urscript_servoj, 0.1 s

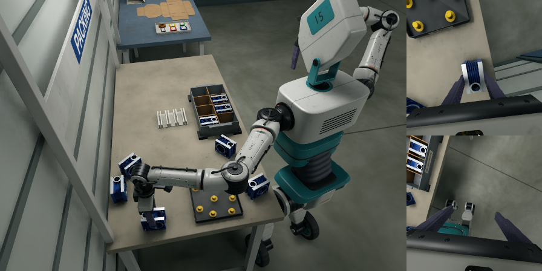R joints 150 41 -110 108 -43 97 -117, 330 -173 329, 0 0 -100, 0 -100 0, 128. L joints 87 128 -90 72 92 -88 12, 25 758 66, 0 0 -100, -93 37 0, 55. Torso joints 321. Base. Camera -564 810 1038, 65 -30 -70, -44 -90 -1
servoj([2.6099, 0.7126, -1.9239, 1.8909, -0.7428, 1.7001, -2.0507]) # right
rq_move(0) # right
servoj([1.5224, 2.2353, -1.5743, 1.2577, 1.6111, -1.5404, 0.2095]) # left
rq_move(146) # left
set_torso([0.321])
set_base([0.000, 0.000, 0.0000])

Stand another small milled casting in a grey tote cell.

servoj([2.6098, 0.7143, -1.9244, 1.8916, -0.7435, 1.7001, -2.0515]) # right
servoj([1.4927, 2.2368, -1.5158, 1.2637, 1.6175, -1.5790, 0.2074]) # left
rq_move(166) # left
set_base([0.000, 0.000, -0.0003])
